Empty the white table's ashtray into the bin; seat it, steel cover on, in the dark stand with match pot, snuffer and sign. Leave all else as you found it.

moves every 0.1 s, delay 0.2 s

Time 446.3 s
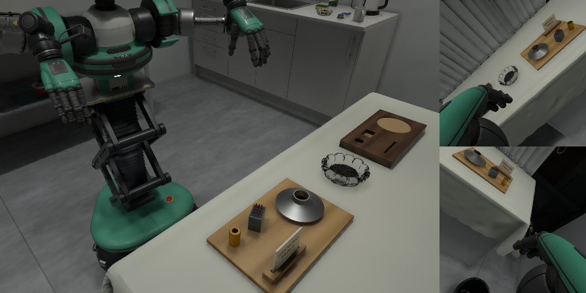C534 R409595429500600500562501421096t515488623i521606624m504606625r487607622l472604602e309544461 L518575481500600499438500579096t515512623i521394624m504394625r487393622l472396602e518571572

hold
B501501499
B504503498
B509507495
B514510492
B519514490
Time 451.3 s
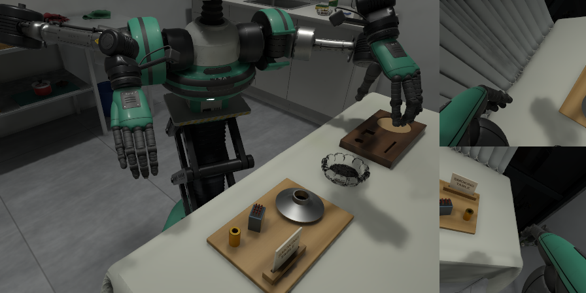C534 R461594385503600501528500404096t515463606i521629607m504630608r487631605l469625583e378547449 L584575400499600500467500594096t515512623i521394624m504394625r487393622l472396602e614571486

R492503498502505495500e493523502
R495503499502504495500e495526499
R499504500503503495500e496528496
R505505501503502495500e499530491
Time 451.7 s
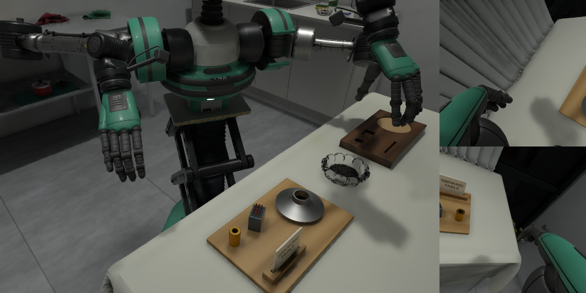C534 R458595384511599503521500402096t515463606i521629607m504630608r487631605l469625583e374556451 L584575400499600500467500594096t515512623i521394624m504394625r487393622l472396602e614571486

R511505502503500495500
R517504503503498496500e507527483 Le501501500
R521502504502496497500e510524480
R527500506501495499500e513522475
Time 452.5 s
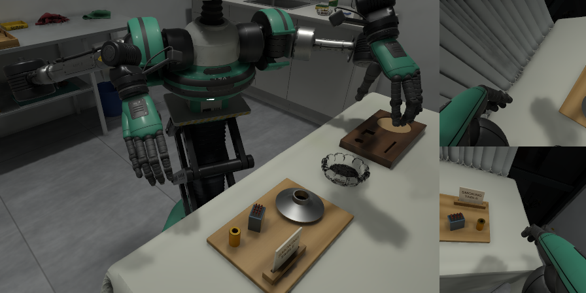C534 R472597387519598509527504404096t515463606i521629607m504630608r487631605l469625583e379576438 L584575400499600500467500594096t515512623i521394624m504394625r487393622l472396602e614571486

R525496509497493505500e519495478
R522496509496493505500e519492481
R519496508496494506500e517491483
R516496507496496506500e515489485
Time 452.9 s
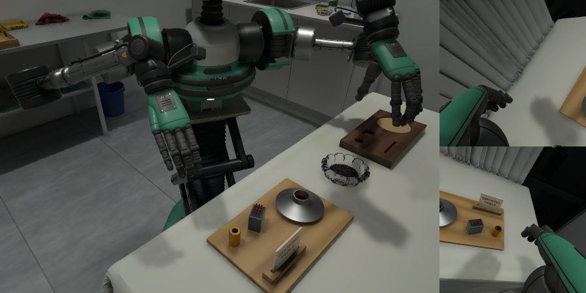C534 R483596390511599508537503407096t515463606i521629607m504630608r487631605l469625583e387576427 L584575400499600500467500594096t515512623i521394624m504394625r487393622l472396602e614571486

R513496505496497505500e513490488
R509497504497497504500e509492492
R506497503498497503500e508495494
R503498502498499502500e503496497
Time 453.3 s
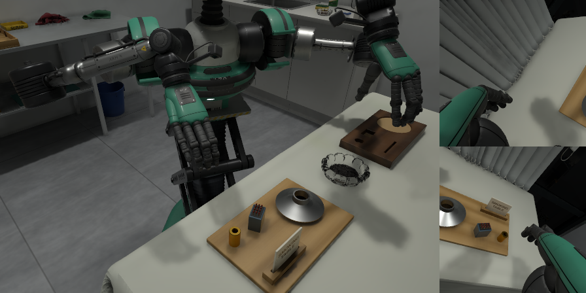C534 R489594393503600502542501409096t515463606i521629607m504630608r487631605l469625583e394572421 L584575400499600500467500594096t515512623i521394624m504394625r487393622l472396602e614571486

hold
hold
R500500501
hold
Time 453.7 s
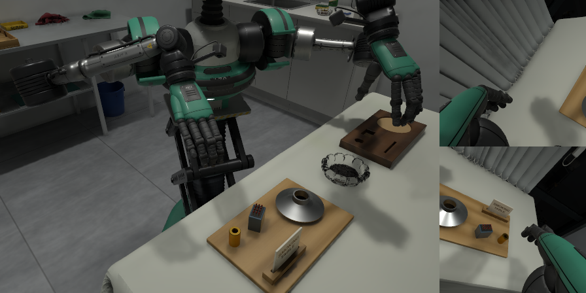C534 R490594393500600500543500410096t515463606i521629607m504630608r487631605l469625583e396570419 L584575400499600500467500594096t515512623i521394624m504394625r487393622l472396602e614571486

hold
R507499502500498500500 L508498509
R517499505500497500500 L518495522
R529499509500496500500 L528493533
R537498512500495500500 L534492539
R544498515500494500500 L536492541
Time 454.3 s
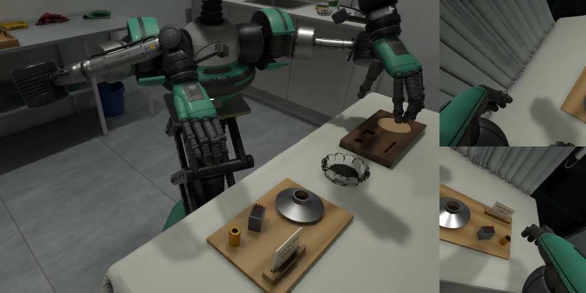C534 R494594394500600500546500411096t515463606i521629607m504630608r487631605l469625583e402570415 L589573405500600499467500594096t515512623i521394624m504394625r487393622l472396602e617571494

R549498515500494500500t500501500e547494480 L536492541
R552498516500494500500 L536492541
R553498516500493500500 L535491540
R554498517500493500500 L532492537
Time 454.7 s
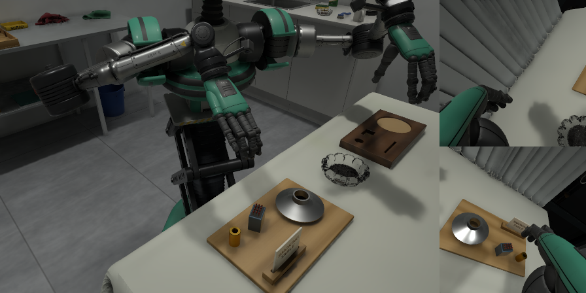C534 R510593399500600500552500415096t515463606i521629607m504630608r487631605l469625583e415569409 L602571420499600499467501594096t515512623i521394624m504394625r487393622l472396602e619570509

R553498517499493500500 L529492534
R553498517499493499500e549493499 L525494529501500500500
R553498516500492499500t500500501i500500501m500499501r500499500e547492503 L521494524
R553497516500492499500 L513497515
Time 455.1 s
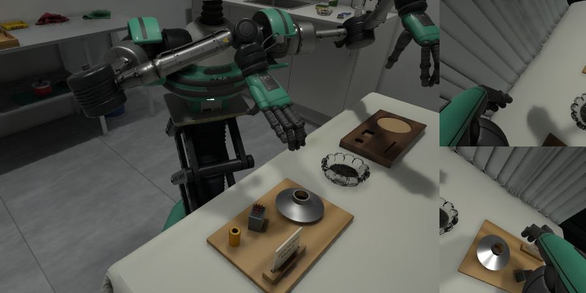C534 R535592407499600500561501421096t515464606i521629607m504630608r487631605l469625583e442566404 L617567437499600499467501594096t515512623i521394624m504394625r487393622l472396602e617567530

R553497516500493499500 L506498507
R552499516500493499500 L501500501
R551498515500493499500
R548498514499493499500e539493517
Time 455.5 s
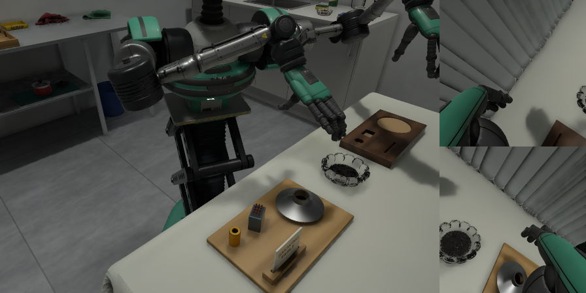C534 R557592414499600501569501428096t515464607i521629608m504629609r487630605l469625583e463564407 L622566442500600500467500594096t515512623i521394624m504394625r487393622l472396602e616566534

R543499513499493499500e530485517
R534503510500495498500e523482515
R524508506e515487511
R513508502e507492506
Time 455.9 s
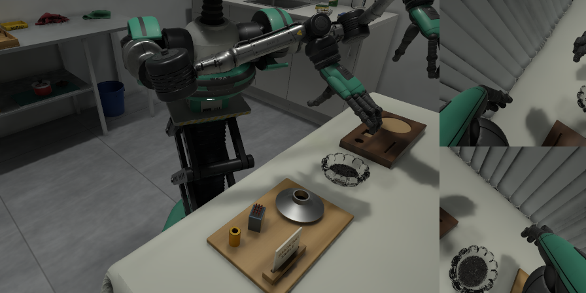C534 R575592419498600500576501435096t515464607i521629608m504629609r487630605l469625583e475561413 L622566442500600500467500594096t515512623i521394624m504394625r487393622l472396602e616566534

R504504500e503497502
R500500500
hold
hold
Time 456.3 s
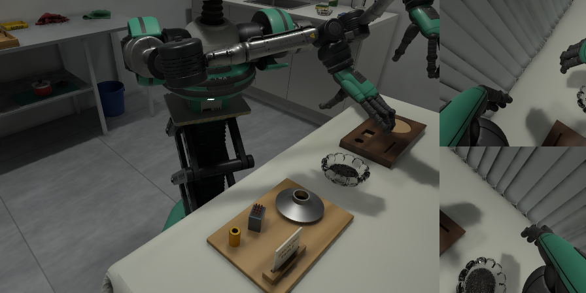C534 R582594420499600501577501436096t515464607i521629608m504629609r487630605l469625583e479557416 L622566442500600500467500594096t515512623i521394624m504394625r487393622l472396602e616566534

R500504499e502513498 L500504500e500503500
R500513499e506534495 L501512499e500509500
R500523499501499501500e509552494 L501521498501500500500e500515501
R500529499e510557495 L501527498e498514505
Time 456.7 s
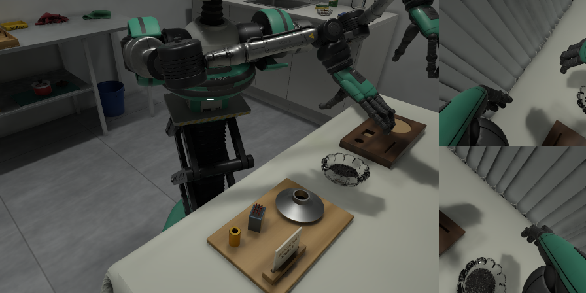C534 R582596420500600501577500436096t515464607i521629608m504629609r487630605l469625583e480563415 L622567442500600500467500594096t515512623i521394624m504394625r487393622l472396602e616568535

R500527499e509550496 L500525498e497513507
R500522500e509543497 L500521500e496512506
R500519501e510541498 L499519501e496513505
R500519502e511542499 L499518502e496514504
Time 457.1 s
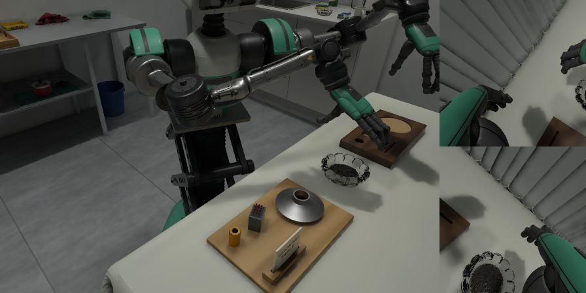C534 R582605420499600502577501436096t515464607i521629608m504629609r487630605l469625583e482580413 L623577441500600501467499594096t515512623i521394624m504394625r487393622l472396602e615572536

R499515501499500500500e512541500 L499514502e496515503
R499507502e513534503 L499507502499500500500e497511501
R499500502e509519505 L499500502e498504501
R500497502499500500500e504505504
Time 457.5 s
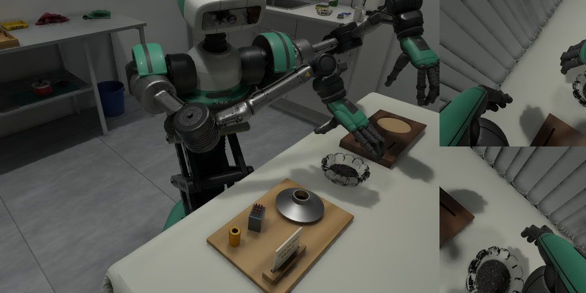C534 R582613420500600501577501436096t515464607i521629608m504629609r487630605l469625583e488601413 L622585442500600500467500594096t515512623i521394624m504394625r487393622l472396602e613579538

hold
hold
R500503499i500499500l500499501
R502514498t500501501i500499501m500499501r500499501e496498496
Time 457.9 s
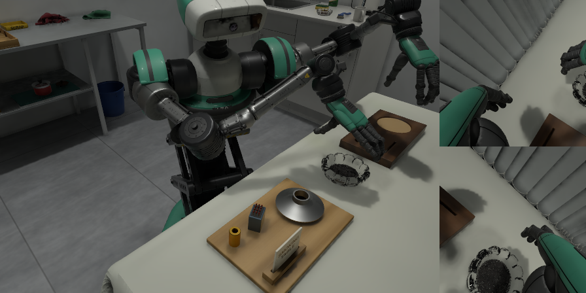C534 R581613421500600500577500436096t515464607i521629608m504629609r487630605l469625583e489603414 L622584442500600499467500594096t515512623i521394624m504394625r487393622l472396602e613579538

R504525497e492495492
R503531497500501500500e490493491
R502531498e490493492
R501526499e492493493
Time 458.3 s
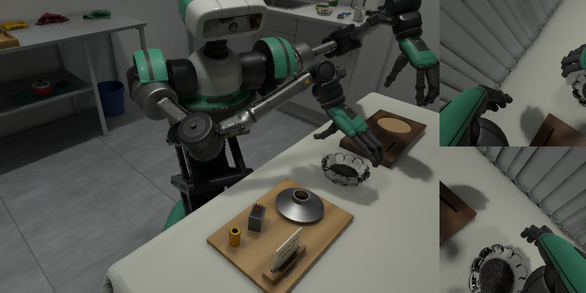C534 R582618420500600500577500436096t515465608i521629609m504629610r487629605l469624585e487602412 L622584442500600500467500594096t515512623i521394624m504394625r487393622l472396602e613579538

R500521500e495494495
R500512500e496497497
hold
R499500500
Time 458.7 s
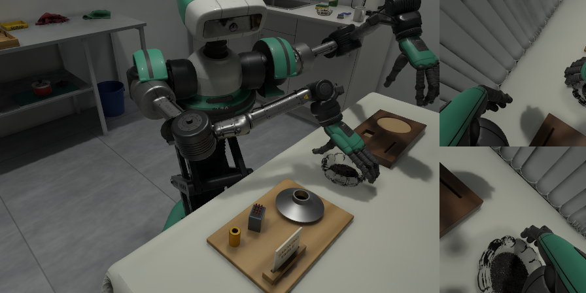C534 R583630420499600500577500436096t515465608i521628609m504628610r487629606l469624585e484599410 L622585442500600500467500594096t515512623i521394624m504394625r487393622l472396602e613579538

Rt500502502i500495503m500497502r500498502l501499501
Rt500508507i500489508m500492507r500493507l502495506
Rt500512509i500487510m500488509r500489509l502492509e499494499
Rt500511508i500499501m500488509r500488509l502492508
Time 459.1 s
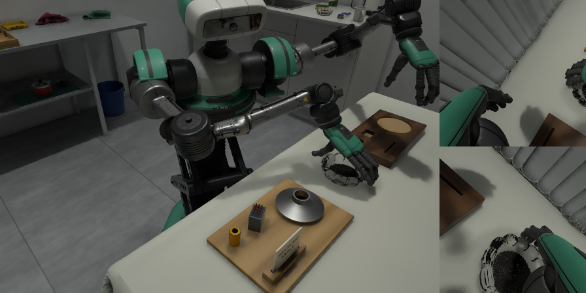C534 R583630420500600500577500436096t515466609i521626611m504627611r487628607l470623585e483599409 L622584442500600500467500594096t515512623i521394624m504394625r487393622l472396602e613579538

Rt500507504i500504496m500488508r500487508l501490509
Rt500497499m500488507r500488507l500489509
Rt500491493i500501499m500495502r500499500
Rt499501500i500493505m500501498r500499500l500499501
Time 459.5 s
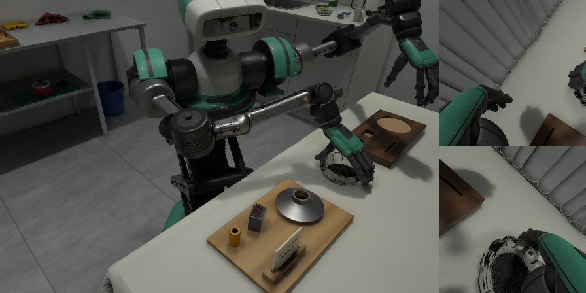C534 R583630420500600500577500436096t515477617i521623613m504613622r487615617l472612596e483597409 L622584442500600500467500594096t515512623i521394624m504394625r487393622l472396602e613579538

Rt500513505i500488507m500500498r500500499
Rt500522509i500485507m500495500r500498501l500502498
Rt501523507i500485507m500491503l500497502
Rt501519505i499487506m500491503r500498501l500496503
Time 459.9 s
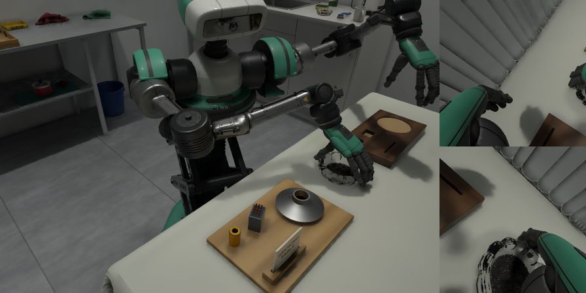C534 R583631419499600500577500436096t515480619i521616617m504610622r487612618l472609599e483597409 L622584442500600500467500594096t515512623i521394624m504394625r487393622l472396602e613579538

Rt501519505i499487506m500491503r500497501
Rt500520505i499484506m500490503l500497502e500496499
Rt499520504m500490502
Rr501498501e499492499
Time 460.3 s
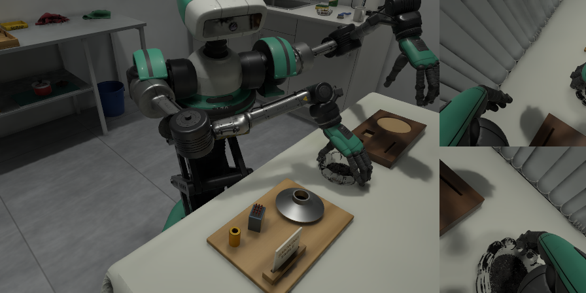C534 R583630419500600500577500436096t516483620i521615619m504608624r487611619l472605602e483597409 L622584442500600500467500594096t515512623i521394624m504394625r487393622l472396602e613579538

Re499490499
hold
Rt497519504r501496501e501492500
Re499490500
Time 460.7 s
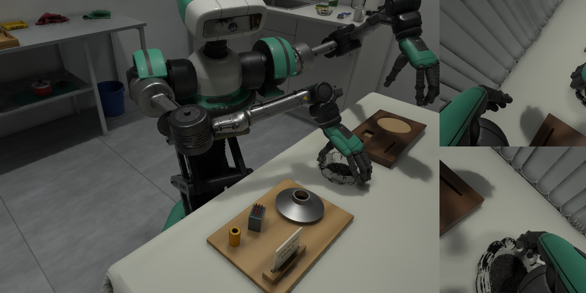C534 R583630420500600500577500436096t517484621i521616618m504608625r487611619l472603603e482594408 L622584442500600500467500594096t515512623i521394624m504394625r487393622l472396602e613579538

hold
R501501500t496519504r501497501e499492500
Re500491500
R500501499
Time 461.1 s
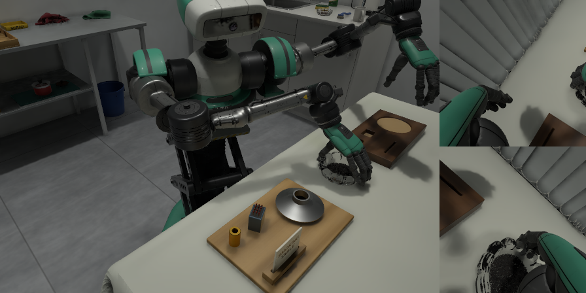C534 R583630420500600500577500436096t516483621i521615619m504608625r487610619l472603603e482591408 L622584442500600500467500594096t515512623i521394624m504394625r487393622l472396602e613579538

R500501499500500500500
hold
hold
R500490500e500487501
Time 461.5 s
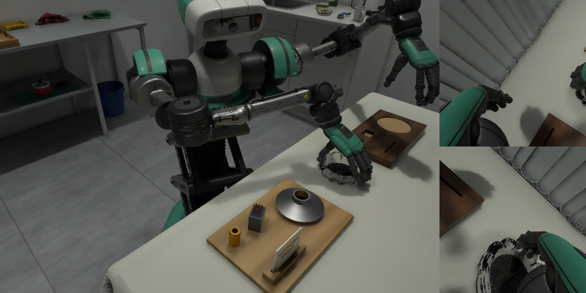C534 R583630420500600500577500436096t515483620i521615619m504608625r487610619l472603603e482588408 L622584442500600500467500594096t515512623i521394624m504394625r487393622l472396602e613579538

R500477500e499475502
R501462500e498464505
R499453500e495459507
R492447499500500499500e490461505
